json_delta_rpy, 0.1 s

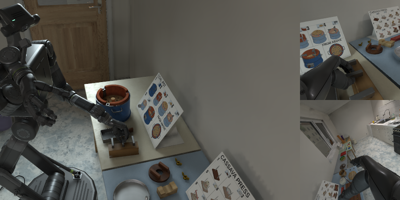R 298 -448 677, 89 -9 -46, -11 -99 -2, 96, tips 15 -12 123, 21 106 124, 4 106 125, -13 107 122, -28 104 102. L 451 14 60, 24 -43 -87, -97 -19 -17, 8, tips 15 -35 125, 24 -58 126, 6 -59 126, -10 -40 65, -21 -39 59. Base. Camera 540 -1094 1194, 4 80 -60, 100 -1 5

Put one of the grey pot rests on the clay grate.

{"left": {"position": {"x": 0.0, "y": 0.1, "z": 7.3}, "grip": 0.00, "index": {"index_x": 0.0, "index_y": 0.9, "index_z": -0.8}, "middle": {"middle_x": -0.5, "middle_y": 1.4, "middle_z": -1.0}, "little": {"little_x": 0.4, "little_y": 0.2, "little_z": -1.3}}}
